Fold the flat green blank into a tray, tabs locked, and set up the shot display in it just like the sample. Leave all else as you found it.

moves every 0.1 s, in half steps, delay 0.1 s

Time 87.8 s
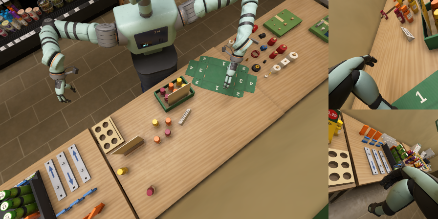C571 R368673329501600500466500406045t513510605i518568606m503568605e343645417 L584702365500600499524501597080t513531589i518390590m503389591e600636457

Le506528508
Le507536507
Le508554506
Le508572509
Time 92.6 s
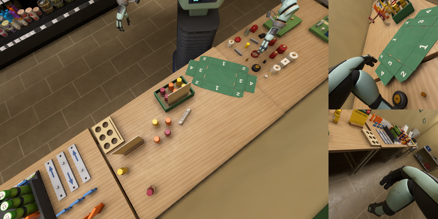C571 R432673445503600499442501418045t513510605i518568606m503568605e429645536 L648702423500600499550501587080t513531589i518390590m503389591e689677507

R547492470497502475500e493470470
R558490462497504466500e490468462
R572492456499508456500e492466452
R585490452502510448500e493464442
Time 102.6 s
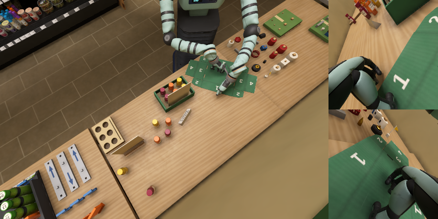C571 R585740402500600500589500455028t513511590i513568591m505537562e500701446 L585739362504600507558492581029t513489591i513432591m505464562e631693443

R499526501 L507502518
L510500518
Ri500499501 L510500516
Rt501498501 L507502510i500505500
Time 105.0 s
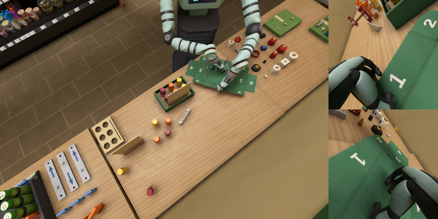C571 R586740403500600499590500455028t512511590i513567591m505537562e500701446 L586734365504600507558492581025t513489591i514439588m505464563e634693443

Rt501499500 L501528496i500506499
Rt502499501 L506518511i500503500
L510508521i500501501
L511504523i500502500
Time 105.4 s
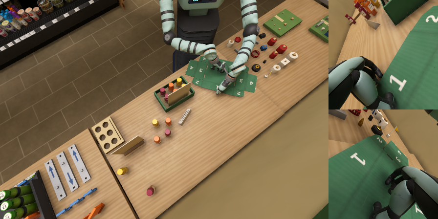C571 R586740403500600499590500455028t512511590i513567591m505537562e500701446 L585739363504600507558492581024t513489591i514441589m505464563e631693443

L510502521i500504500
L507498516
Rt500499501 L504492510
L503486508i502512497
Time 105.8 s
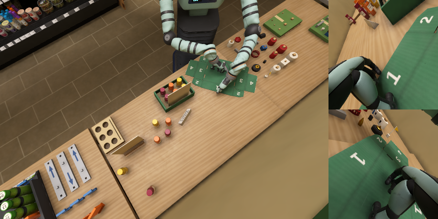C571 R586740403500600500590500455028t513511591i513567591m505537562e500701446 L586739366504600506558492581030t513489591i512429593m505464563e635695445

L503482508i502513496
Ri499502503 L504476510i502514496
L506474511i502515496
L508476514501504499500i502515496
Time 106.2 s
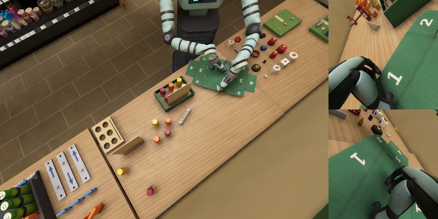C571 R586740403500600500589500455028t513511591i513567591m505537562e500701446 L587735367504600506558492581030t513489591i512429592m505464563e636694445

Rt499498500 L514480517501510499500i502515495
R497526500501500501500 L525478523500520500500i503516495
Ri499503502 L535476530499530501500
R496524499t500498500 L541484535499534504500i502515496
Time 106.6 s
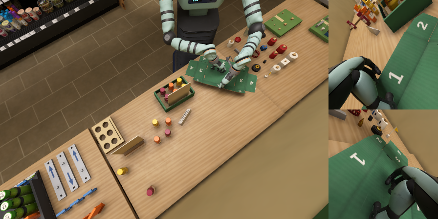C571 R586740403501600500590499456028t513511590i513567591m505537562e500701446 L589729370505600505564493577029t513489591i513431591m505464563e641693446

R496522499 L538486533497534506500i499495502
R496518499 L537496531497534506500i498489504
L535504533497536506500
L532512530497536506500i499494501
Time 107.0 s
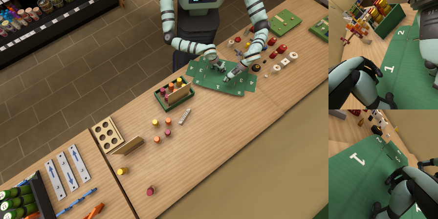C571 R586740403500600500590500456029t513511590i513567591m505537562e500701446 L597727378502600502581497558026t513489591i514438590m505464563e650694451

Ri498504502 L530520527499532504500
R494516500 L520522523500520503500i500499500
Ri498505502 L511518517500508500500
Rt500499500 L504510510
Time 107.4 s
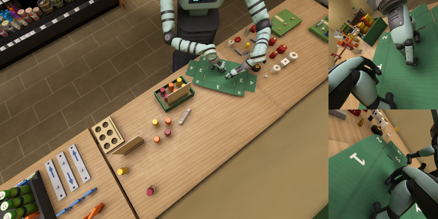C571 R586740403500600500590500456029t513511590i513567591m505537562e500701446 L603730384499600500592501539028t513489591i513433591m505464563e654696456

hold
L493486493501494499500
L483468480501486499500
Rt501499501 L472458472503476497500
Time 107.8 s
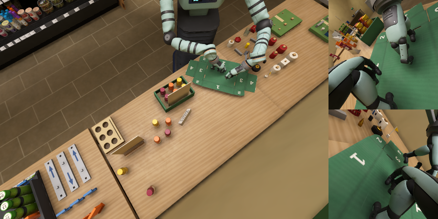C571 R586740403500600500590500456028t513511590i513567591m505537562e500701446 L604731384500600500592500540028t513489591i513433591m505464563e655696457

L470456470504474496500
L494460480500504500500
R496514499i498505502 L521468493496538504500
R497504500t500499500 L521482501497542503500
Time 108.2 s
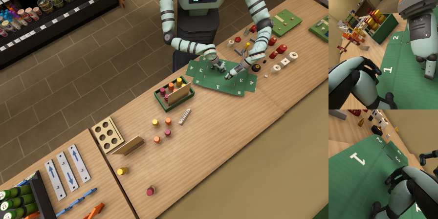C571 R586740403500600500590500456028t513511591i513568591m505537562e500701446 L600722379501600501588498548028t513489591i513433591m505464563e652691451

R497490500501498501500 L506496506499530501500
R500480508501480501500 L494500508500528500500
R504474518501462501500i500501500 L491502514500532500500
R506472525500450503500i501497499 L489504517500536500500
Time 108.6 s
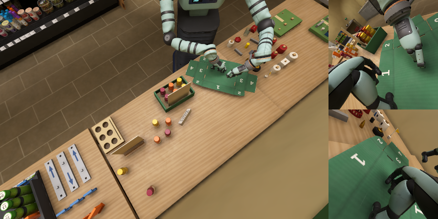C571 R586738403499600500592501462031t513511591i512572593m505537562e500700445 L602720379499600500597501523028t513489591i513433591m505464563e651689449

R508474528500444503500i501496498 L489506517500536500500
R511480531501440504500 L490512516500536500500
R513486530501440504500i500498499 L489520514501536499500
R515490533500442503500t500501500 L484534513501530499500
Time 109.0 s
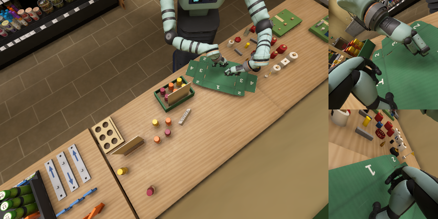C571 R588733409497600500600503502030t513510591i513569592m505537562e503694442 L600722382499600500600501495028t513489591i513433591m505464563e648688446

R515492535500442503500 L482550513500522500500
R515494535500440503500 L482556513499512499500
R517494537497440503500 L487552510
R517496537497442503500 L492542506
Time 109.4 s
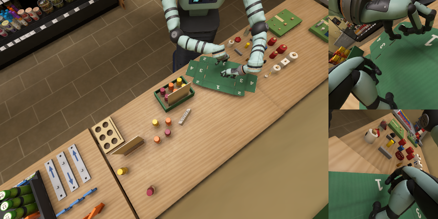C571 R592732415495600498589505546028t513511591i513568591m505537562e513690441 L597733385499600500598501478028t513489591i513433591m505464563e642691445

R515500535497444503500e554470503 L496532504
R513506530499452501500e547466502 L499522501
R508510523499464501500e540474503 L499514501
R504508513499480501500e524488504
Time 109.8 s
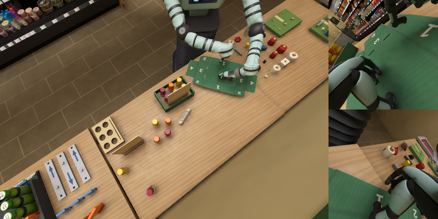C571 R596733422495600494562508578028t513511591i513568591m505537562e523684441 L596740385500600500598500478028t513489590i513432591m505464563e639694446

hold
Li500500501
L499512501501500501500
hold
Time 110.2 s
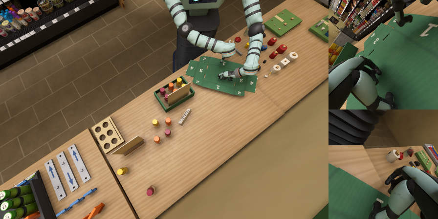C571 R596734424495600493555509583028t513511591i513568591m505537562e526682442 L596740385500600499598500478028t513489590i513433591m505464563e639694446

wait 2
R499500499
hold
R499498499
Li499499502
hold
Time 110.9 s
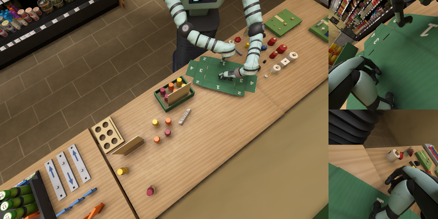C571 R597734424495600493555509583028t513511591i513568591m505537562e526682442 L596740385500600499598500478028t513489590i513433591m505464563e639694446

hold
R497516500500498500500e506498503 L497514503
R496532499e510498504 L499518501
R496528496500498500500e510500504 L499520501
R496518493e508498503 L499522501t500500501
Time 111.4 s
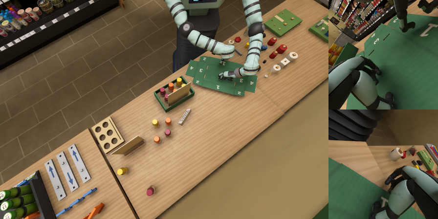C571 R596739424495600493554509584028t513511591i513568591m505537562e527682442 L596740385500600499598500478028t513489590i513433591m505464563e639694446

R494508486e510492501 L499524501
R492502477e513488501
R492502475e513488501
R493502479500500500500e510490499
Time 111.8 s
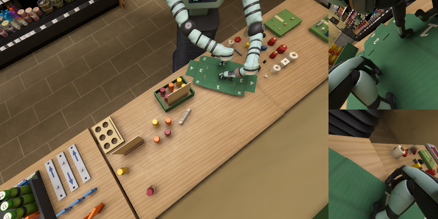C571 R595740421495600493554509584029t513511591i513569591m505537562e529681443 L596740385500600499598500478028t513489591i513433591m505464563e639694446

R494502483e506490497
R496500487i499494501e501492499 Lt499500500
R496498490i499491501e500492497 Li499498502
R496496490i499490500e499492496
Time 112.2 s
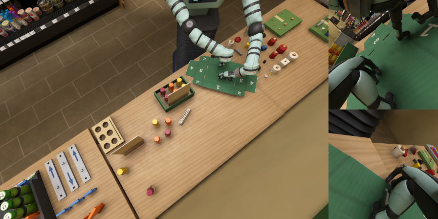C571 R595740420496600493553508584032t513511591i514575592m505537562e531679443 L596740385500600499598500478028t513489591i513433591m505464563e639694446

R496494490i499488500e497490494 Lt500500501
R497492492i499487499e496490493
R497490492i499485498e497490494
R496490490i500484497e497488494
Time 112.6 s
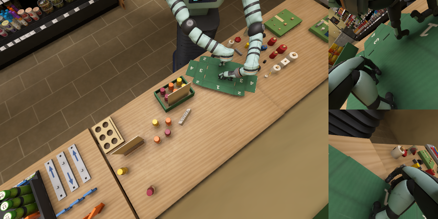C571 R595739420495600493553509584031t513511591i513574593m505537562e530677442 L596740385500600499598500478028t513489591i513432591m505464563e639694446

R496490487i500484496e497486494
R496490487i500483496e497488494
R496490487i501482495e499492496
R496488487i501482495e497492497 Lt499500500
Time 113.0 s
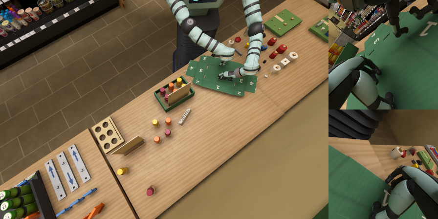C571 R595737419495600493553509585031t513511591i513572593m505537562e529675440 L596740385500600499598500478028t511489591i513432591m505464563e639694446

R494488489i501483494e497494497 Li499498503
R497488497i499504501 Lt502501500
R497488497i498510503
R497488497i498510503 Lt504501500
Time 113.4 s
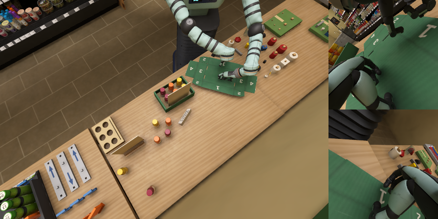C571 R594735418495600493554509584024t513511591i514559589m505537562e529673440 L596740385499600499598501478027t511488590i513432591m505464563e639694446

R499490499i499506501 Lt504502500
hold
Lt505502500
hold
R499502501 Lt506502500
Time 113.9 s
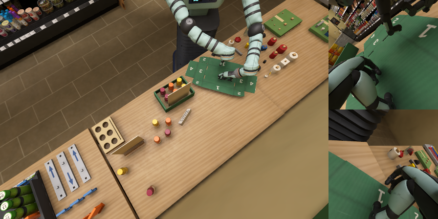C571 R594733417495600493554509584028t513512591i513567591m505537562e528673439 L596740385499600499597501478028t511488590i513432591m505464563e639694446

R504510516e497500500
R508520528e496502499 Lt507502501
R506524523e500508503
R501526510
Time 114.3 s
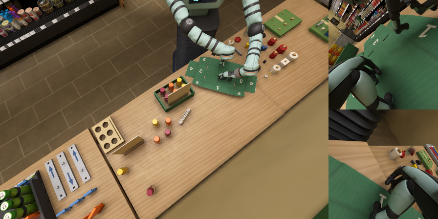C571 R595737421495600493554509584028t513512591i513567591m505537562e528673439 L596740385499600499597501477028t511488590i513432591m505464563e639694446

R500520503 Lt507503500i499498503
R499512499
R499506496
R497506494 Lt508502500
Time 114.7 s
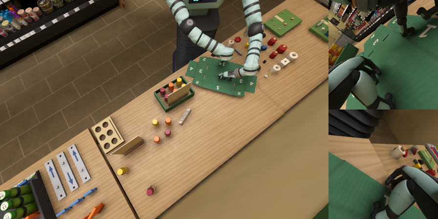C571 R595740422495600493554508584028t513512591i513567590m505537562e529675440 L596740385499600499597501477028t511489591i513433591m505464563e638694446

Ri500500501 Li498496503
Rt499499500i500500502 Lt508502500
Lt509502500
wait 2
R496506490t500499500 Li498495503
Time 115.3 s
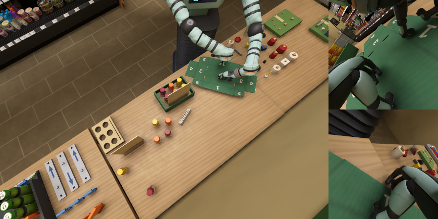C571 R595740422496600493554508584029t512511591i513568590m505537562e529675441 L596740385499600499597501477028t513489591i513433591m505464563e638693445

R493506484
R493504482i499499503
R493504482
R493504482 Lt507502500
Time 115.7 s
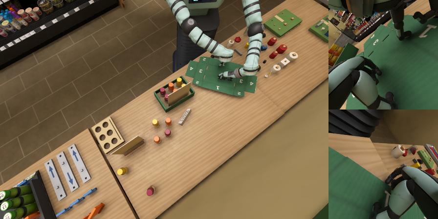C571 R595740420496600494553508584031t513510591i514570591m505537562e530675441 L596740385499600499597501477028t513489591i513433591m505464563e638693445

R494506483 Lt506502500i498494503
Rt501501500i499493501
R497508489t500501500i498490501 Lt505502500
Ri499489500
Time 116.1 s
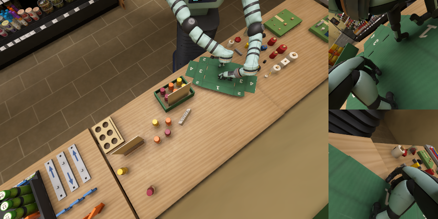C571 R594740419496600494553507585032t513511591i514575592m505537562e531675442 L596740385499600499597501478028t514489591i513433591m505464563e638693445

Ri499487500 Li498493503
R497508492i499486499 Lt504502500
R503506503i499485499 Li498493502
R507500516i499484499 L501522504
R504488513 L501514504t503502500i498493502
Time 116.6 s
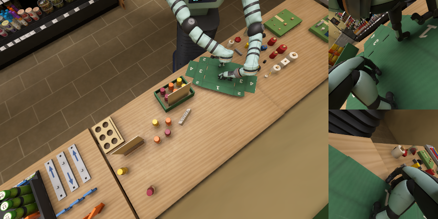C571 R595740420496600494553507585030t513511591i513571592m505537562e531675441 L596740385499600499597501478028t514489590i513433591m505464563e638693445

R499476504499504501500i500491498 L503502506t503503500
R493478493500518500500i499494498 L500490506i498493502
R489486486501536499500i499499498e460490480 L497478503501496499500t501502500
R484492484503550497500i499507500e448490479 L496470487499482496500t497497500i500502500m500500499
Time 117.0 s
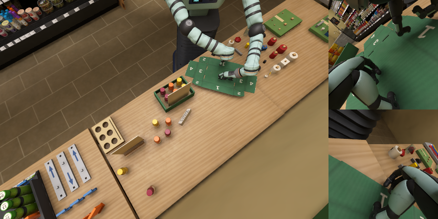C571 R595737420495600493558509581024t513511591i514559591m505537562e526674438 L596739385499600500598501478032t516491591i512428593m505464563e640694446

R482492482501558496500i499508501 L494468472497464492500t497491499i501511498m500500498
R483494480501560496500i499506501 L492470463500452489500t498486498i502517496m500500497
R484496479503560497500 L489474455501446487500t500486497i503515495m500500497
R483496477501560496500i500502500 L485480450501446487500t499506500i499496500m500500501
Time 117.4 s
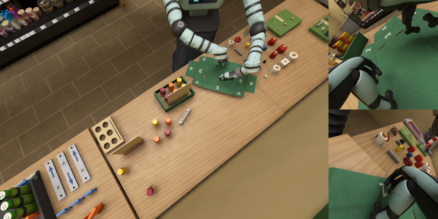C571 R592736416495600497586506550027t513511591i513566591m505537562e513671434 L595733379505600500600495501021t514483590i513436592m505464561e641691445

R483494477501560496500e459472487 L479488450501446487500
R483494477501560496500e470460490 L473492450503446489500
R484494479500560494500 L472496452504448490500i500497500m500500501
R484494479499560496500 L475506458504456490500i500499500
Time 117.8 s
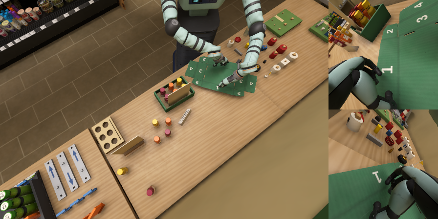C571 R589735410496600500600504507028t513511591i513568592m505537562e504664431 L591731368513599507590485541026t513488590i513433592m505464562e634686440

R484498476500558497500 L480516466503468492500
R487508470500548497500 L490512482501482496500
R490518467500536497500e525488503 L497502497499494499500
R496524479499522499500
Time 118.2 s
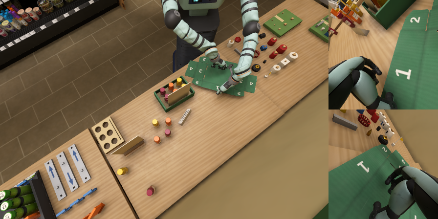C571 R586736404499600501594501466028t513511591i513568592m505537562e506652430 L587733360516598514576479561028t513489590i513432591m505464562e623680435

R499524496
R497520503
R496518504
Rt500499500
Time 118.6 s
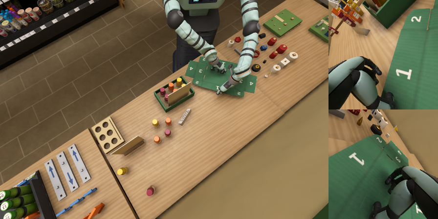C571 R585740401500600500590500457028t513512590i513568591m505537562e508653431 L588733360516598513576480562028t513489590i513432592m505464562e623681436

Ri500499501
Rt501498500
hold
Rt501498501
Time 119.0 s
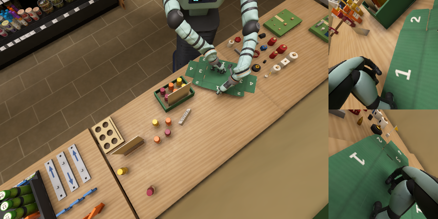C571 R585740401500600500590500457028t512512590i513568591m505537562e508653431 L587733360516598513576479562028t513489590i513432592m505464562e623680436

R497518503
Rt502497501
Ri500498502 L501500499
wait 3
R496520504 L497512503
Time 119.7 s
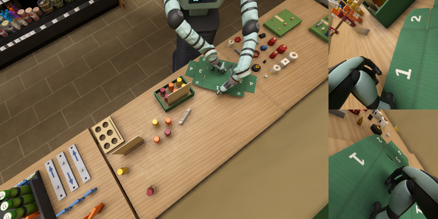C571 R586740401500600500590500457028t512511591i513567591m505537562e509653431 L588734360516598513576480562028t513489590i513432592m505464562e622680435

R496522504 L497524506
R496524504 L501520510
L503510517
R496526504i500500502 L506504520
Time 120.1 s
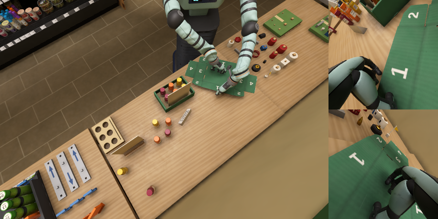C571 R586740401500600500590500457028t512511590i513567591m505537562e509653431 L587737361516598513576479562028t513489590i513432592m505464562e622682436

Rt503497500 L507502518
L504494513
L504486507
L503480508
